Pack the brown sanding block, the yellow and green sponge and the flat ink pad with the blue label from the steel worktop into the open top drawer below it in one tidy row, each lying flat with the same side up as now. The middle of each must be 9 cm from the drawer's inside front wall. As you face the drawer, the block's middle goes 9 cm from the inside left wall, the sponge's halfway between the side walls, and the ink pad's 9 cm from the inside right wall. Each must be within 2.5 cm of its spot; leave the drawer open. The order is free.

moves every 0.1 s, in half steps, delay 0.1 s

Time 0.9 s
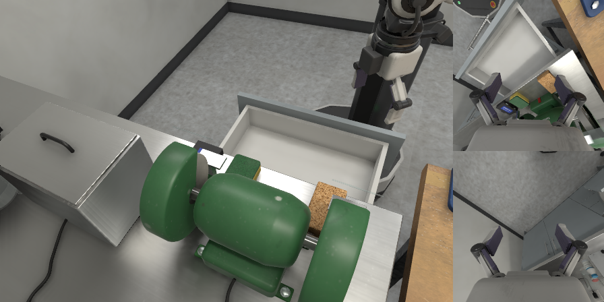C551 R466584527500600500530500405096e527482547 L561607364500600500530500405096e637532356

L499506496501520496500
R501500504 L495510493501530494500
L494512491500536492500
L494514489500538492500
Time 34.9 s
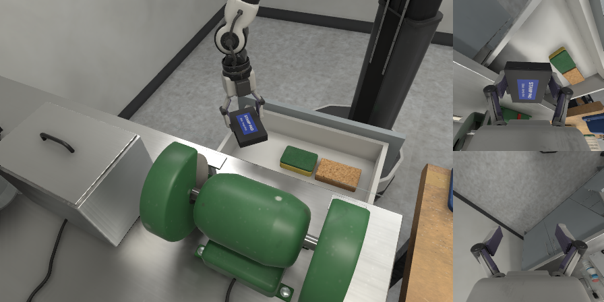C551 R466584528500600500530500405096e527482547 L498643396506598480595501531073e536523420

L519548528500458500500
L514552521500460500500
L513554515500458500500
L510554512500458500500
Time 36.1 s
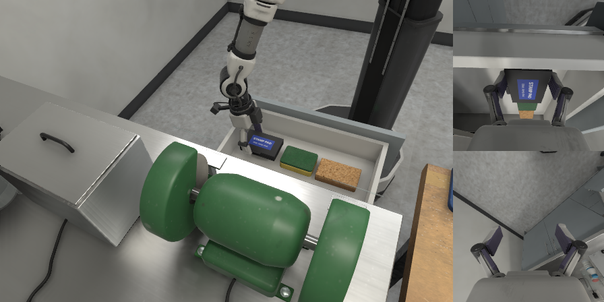C551 R466584527500600500530500405096e527482547 L503680404519598490546500589073e530559420

L502520500
hold
hold
hold
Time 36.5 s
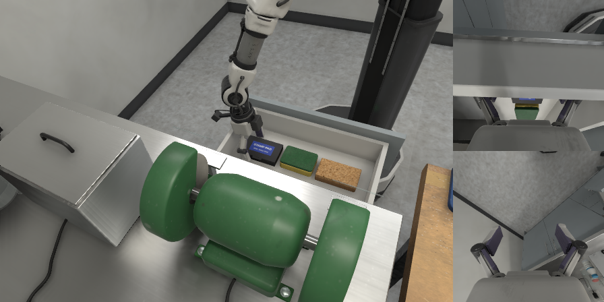C551 R466584527500600500530500405096e527482547 L503684404519598490546500589091e531561420

hold
L502472502
L502444502
L500416502
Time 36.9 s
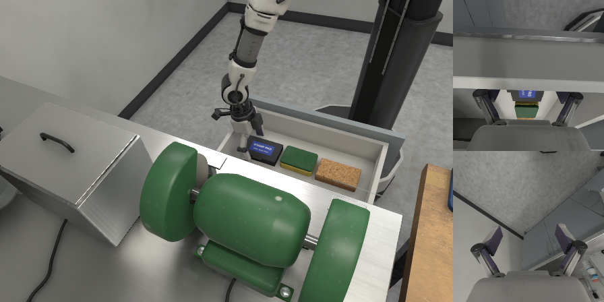C551 R466584527500600500530500405096e527482547 L503679404518598490546500589091e530556420

L499404504
L493396505
L488396508
L484400509
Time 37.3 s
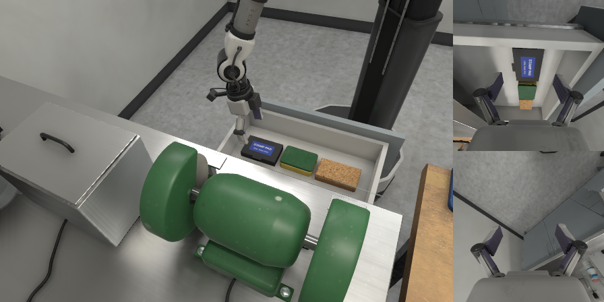C551 R466584528500600500530500405096e527482547 L502662405518598490546501589091e531542421

L482406511
L479418512
L481434512
L488462508
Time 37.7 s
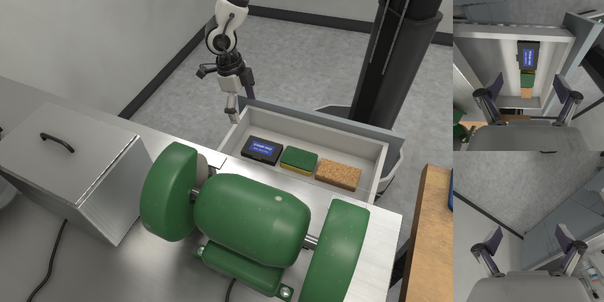C551 R466584528500600500530500405096e527482547 L498644407518598490546501589091e533528425

hold
hold
hold
hold
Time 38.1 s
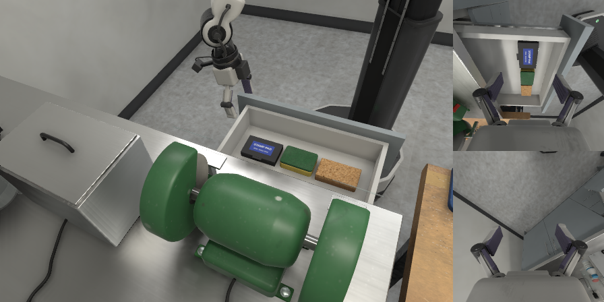C551 R466584528500600500530500405096e527482547 L496641408518598490546500589091e534525426

hold
hold
hold
hold
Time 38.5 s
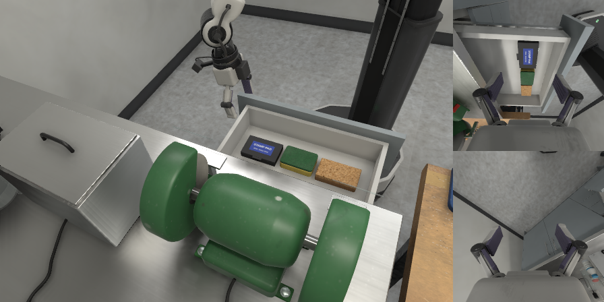C551 R466584528500600500530500405096e527482547 L496641408518598490546500589091e534525426

hold
hold
hold
hold
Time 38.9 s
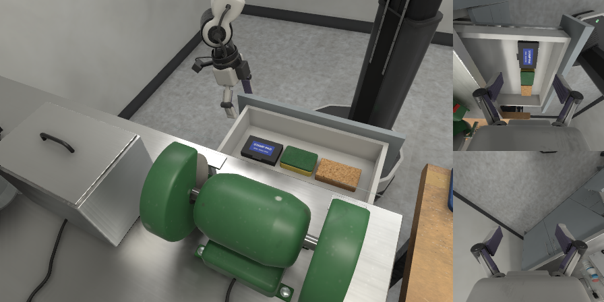C551 R466584528500600500530500405096e527482547 L496641408518598490546500589091e534526426

done
